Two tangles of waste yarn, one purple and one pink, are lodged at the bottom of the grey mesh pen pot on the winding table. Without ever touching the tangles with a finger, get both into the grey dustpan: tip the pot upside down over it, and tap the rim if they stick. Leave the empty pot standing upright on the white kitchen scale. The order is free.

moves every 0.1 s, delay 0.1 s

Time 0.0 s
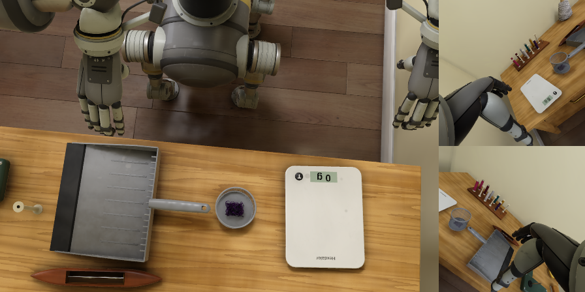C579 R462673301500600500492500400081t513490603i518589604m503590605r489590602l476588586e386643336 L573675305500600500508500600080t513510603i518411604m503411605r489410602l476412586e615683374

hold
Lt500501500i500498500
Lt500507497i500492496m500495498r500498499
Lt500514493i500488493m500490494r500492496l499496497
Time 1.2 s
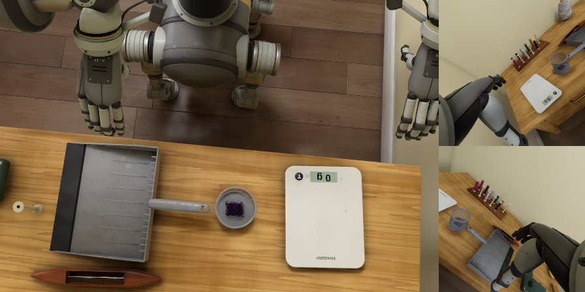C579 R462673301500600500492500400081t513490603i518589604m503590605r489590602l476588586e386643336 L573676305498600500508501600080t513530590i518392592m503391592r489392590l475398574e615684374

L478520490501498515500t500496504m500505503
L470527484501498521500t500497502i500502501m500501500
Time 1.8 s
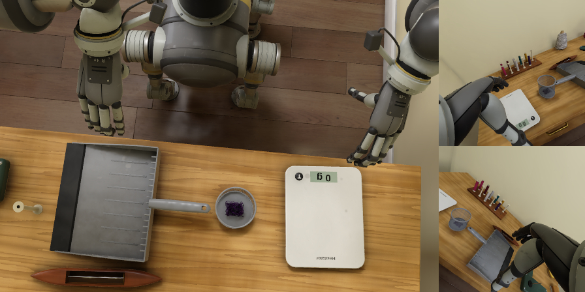C579 R462673301499600500492500400081t513490603i518589604m503590605r489590602l476588586e386643336 L553693293453588499503502600080t512523596i518398596m503396596r489395593l476400576e607703371

L470532468500497525500t500503498i500498498m500499500
L471532468500497525500m500498500e463544494
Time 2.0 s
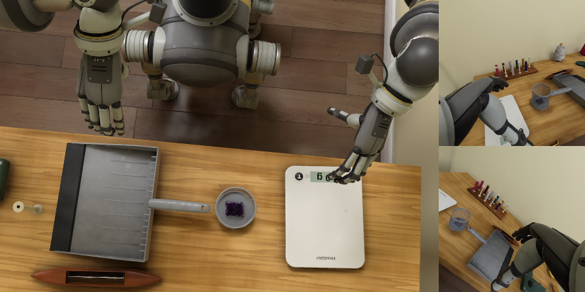C579 R462673301499600500492500400081t513490603i518589604m503590605r489590602l476588586e386643336 L546699285438578498500503600080t513516599i518402597m503398597r489395593l476400576e601711369

L473533469501497525500m500497499
L475532470501497525500i500498499
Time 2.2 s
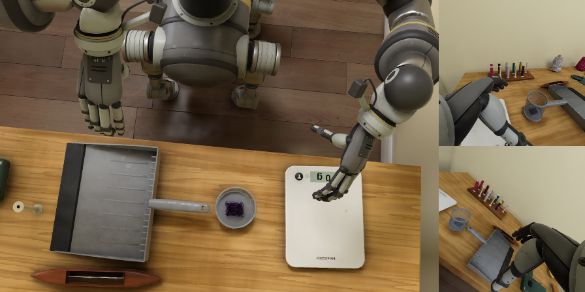C579 R462673301499600500492500400081t513490603i518589604m503590605r489590602l476588586e386643336 L540706278425566497498502600080t512524595i518397595m503395596r489395593l476400576e592720368

L478531472500497525500
L480530475500497525500
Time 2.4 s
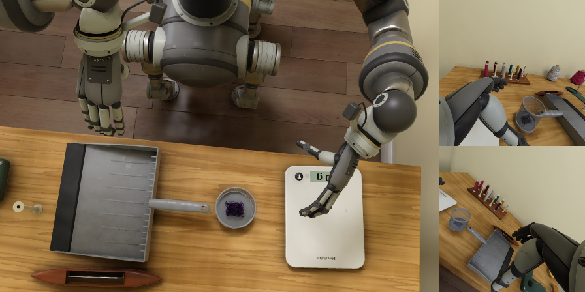C579 R462673301499600500492500400081t513490603i518589604m503590605r489590602l476588586e386643336 L535712272414551495496502600080t512525594i518396594m503395596r489395593l476400576e584727367

L483528481501498523500
L487524486501498520500
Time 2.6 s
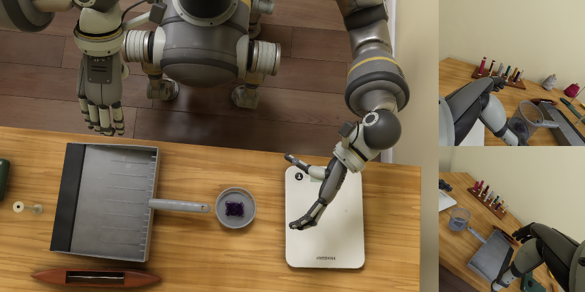C579 R462673301500600500492500400081t513490603i518589604m503590605r489590602l476588586e386643336 L531718268406535494494501600080t512525594i518396594m503395596r489395593l476400576e576732367

L490520491500498514500
L492517495500499508500
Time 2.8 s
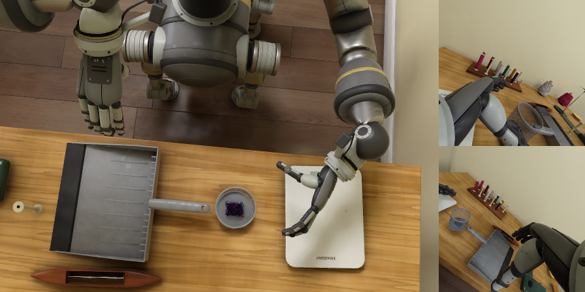C579 R462673301500600500492500400081t513490603i518589604m503590605r489590602l476588586e386643336 L529722265403524493493500600080t512525594i518396594m503395596r489395593l476400576e571735367

L494512497
L497506499500499501500
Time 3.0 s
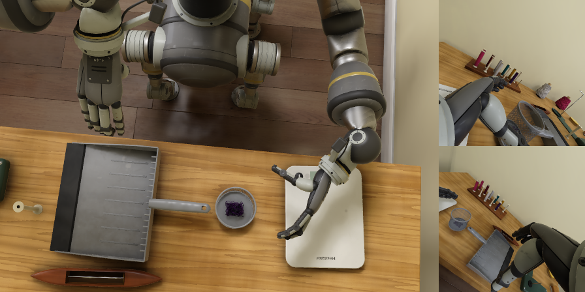C579 R462673301500600500492500400081t513490603i518589604m503590605r489590602l476588586e386643336 L528724265402521493493500600080t512525594i518396594m503395596r489395593l476400576e568736367

hold
L500500500500500500500
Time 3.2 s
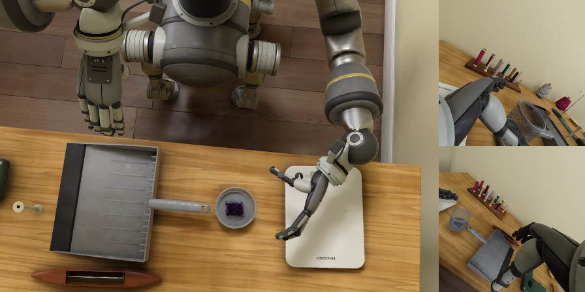C579 R462673301500600500492500400081t513490603i518589604m503590605r489590602l476588586e386643336 L527725265402521492492500600080t512525594i518396594m503395596r489395593l476400576e568737367

hold
Li500499499l500501501
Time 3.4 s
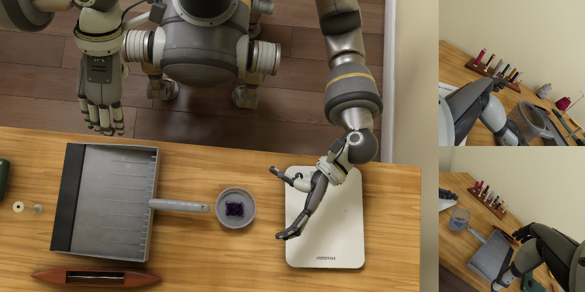C579 R462673301500600500492500400081t513490603i518589604m503590605r489590602l476588586e386643336 L527725264402521492492500600080t512525594i518396594m503395596r489395593l476400576e568737367

L497504500t500496503i500502502m500504503r500504503l501504504
L491509500t500493505i500506505m500507505r500508505l501507506
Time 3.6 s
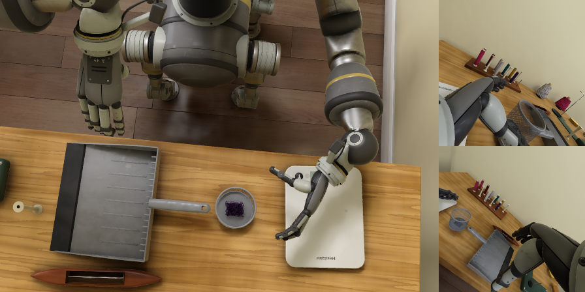C579 R462673301500600500492500400081t513490603i518589604m503590605r489590602l476588586e386643336 L527725264402521492492500600080t512525595i518396594m503396596r489396593l476402577e568737367

L484515499t500490506i500510507m500510507r500510507
L479518498t500491505i500511507m500510506r500508505l500505503
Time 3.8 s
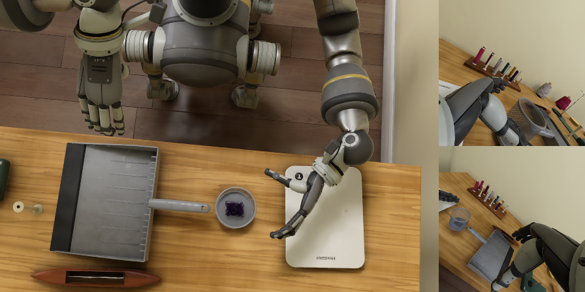C579 R462673301500600500492500400081t513490603i518589604m503590605r489590602l476588586e386643336 L524728264402521492492500600080t512519599i518401599m503402601r489402597l477406581e566738367

L476518498i500506503m500505503l500504503
L475516498m500501500r500504502
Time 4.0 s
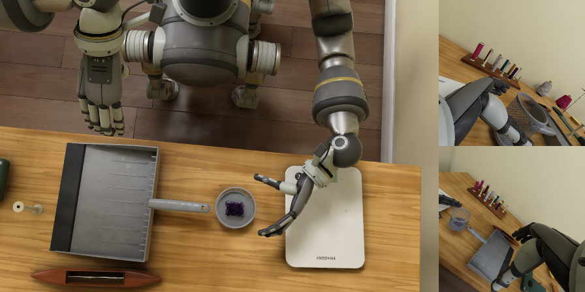C579 R462673301500600500492500400081t513490603i518589604m503590605r489590602l476588586e386643336 L519732264402521492492500600080t512514601i518407602m503407604r489406600l477409583e562739367

L477513498t501500500i500502501m500502501l500503502
L480508499t500499501m500502501l500501501
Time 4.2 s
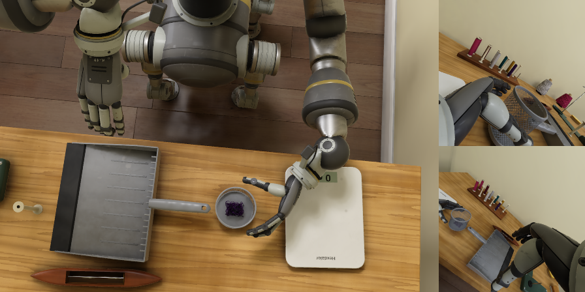C579 R462673301500600500492500400081t513490603i518589604m503590605r489590602l476588586e386643336 L514735263402521492492500600080t512513602i518407602m503407603r489408601l477410584e559740367

L485505499
L490502499
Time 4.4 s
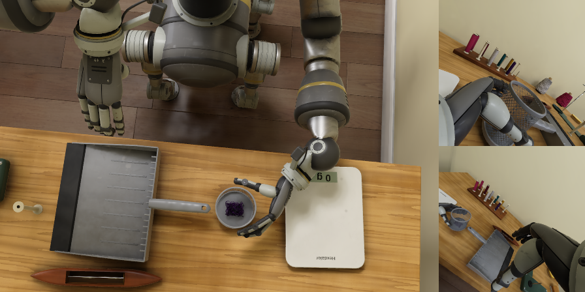C579 R462673301500600500492500400081t513490603i518589604m503590605r489590602l476588586e386643336 L510736263402521492492500600080t512513602i518409603m503409604r489408601l477410584e557740367

L494501500
hold
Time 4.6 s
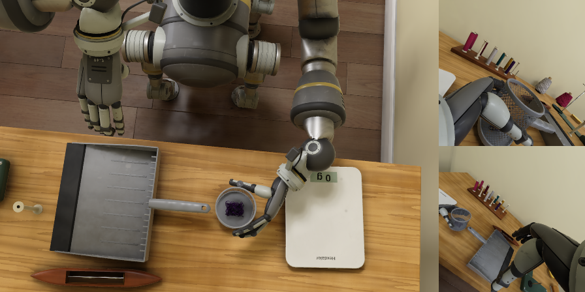C579 R462673301500600500492500400081t513490603i518589604m503590605r489590602l476588586e386643336 L509736263402521492492500600080t512512603i518409603m503409604r489408601l477410584e556740366

hold
L500500500t500499500l500501501
Lt500496502i500503502m500503501r500504501l500504503
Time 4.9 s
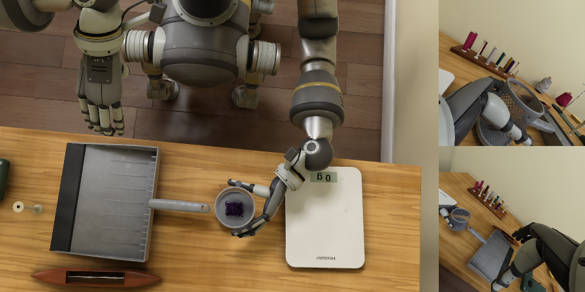C579 R462673301500600500492500400081t513490603i518589604m503590605r489590602l476588586e386643336 L509736263402521492492500600080t512512603i518409603m503409604r489408601l477410585e556740367

Lt500495502i500504502m500505501r500505501l500505503
Li500504502
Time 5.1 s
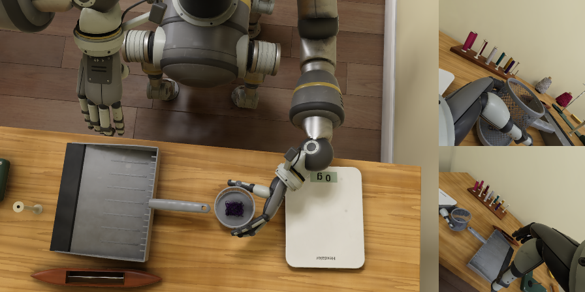C579 R462673301500600500492500400081t513490603i518589604m503590605r489590602l476588586e386643336 L509736263402521492492500600080t512510604i518410604m503412605r490412602l477414587e556740367

Lt500501500i500499500m500505500r500505500
Lm500505500r500505500l500502501
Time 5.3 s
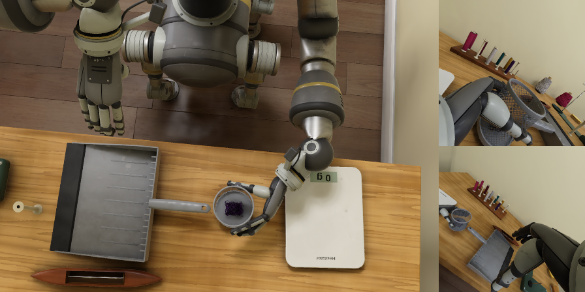C579 R462673301500600500492500400081t513490603i518589604m503590605r489590602l476588586e386643336 L509736263402521492492500600080t512510604i518410604m503414605r490414602l477415588e556740367

Lm500505500r500505500l500503502
Lm500505500r500505500
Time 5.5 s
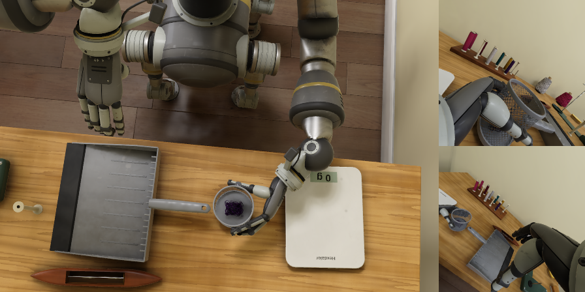C579 R462673301500600500492500400081t513490603i518589604m503590605r489590602l476588586e386643336 L509736263402521492492500600080t512511603i518410604m503417605r490417602l477417588e556740367

Lt500493502i500504501m500501500r500501500
Lt500483504i500508502m500502500r500501500
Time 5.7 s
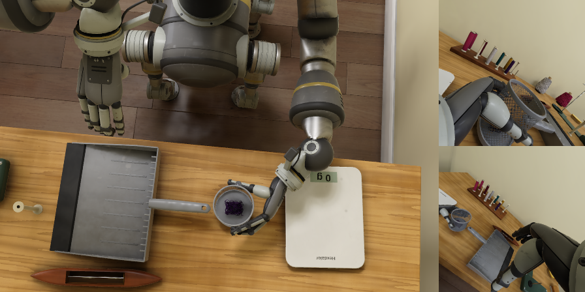C579 R462673301500600500492500400081t513490603i518589604m503590605r489590602l476588586e386643336 L509736263402521492492500600080t513511603i518411604m503418605r490419602l477419589e556740367

Lt500475504i500510503m500504500r500502500
L500494500m500505500r500503500
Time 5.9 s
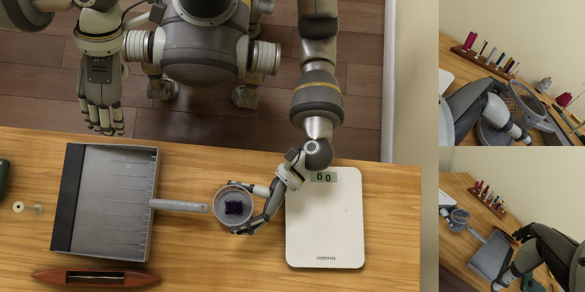C579 R462673301500600500492500400081t513490603i518589604m503590605r489590602l476588586e386643336 L509736263402521492492500600080t513508604i518413605m503418605r489418602l477420590e556740367

L499486500r500504501
L494471498i500509502m500506500
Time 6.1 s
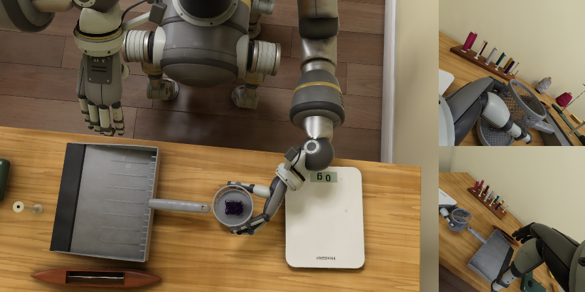C579 R462673301500600500492500400081t513490603i518589604m503590605r489590602l476588586e386643336 L509734263402521492492500600079t512507604i518414605m503418605r489418602l477419590e557740366

L487458497
L481457496498501498500
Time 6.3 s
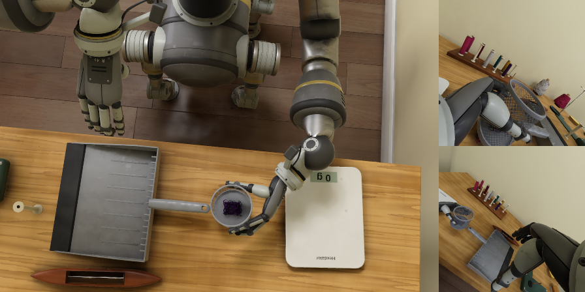C579 R462673301500600500492500400081t513490603i518589604m503590605r489590602l476588586e386643336 L506725262402521492492500600077t512507604i518415606m503418605r489418602l477419590e557739363

L476465495494501494500t500480503i500506502e491495480
L473475494490502491500
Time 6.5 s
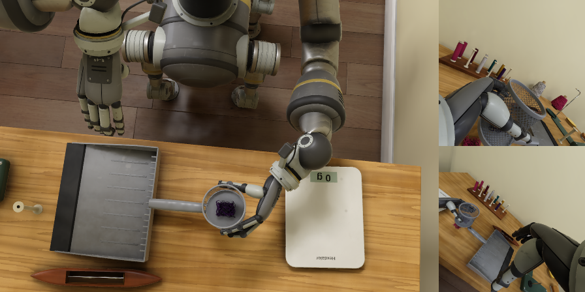C579 R462673301499600500492500400081t513490603i518589604m503590605r489590602l476588586e386643336 L501718261403524492493504600077t513507604i518415605m503418605r489418602l477419589e556738359

L471482494488503489500
L471487494487503488500
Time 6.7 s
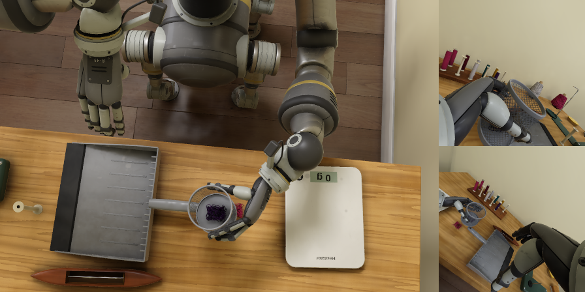C579 R462673301500600500492500400081t513490603i518589604m503590605r489590602l476588586e386643336 L495714259405532492496513599078t513507604i518413605m503418605r489418602l477419589e554737355

L469491494486503487500
L466495493486503487500
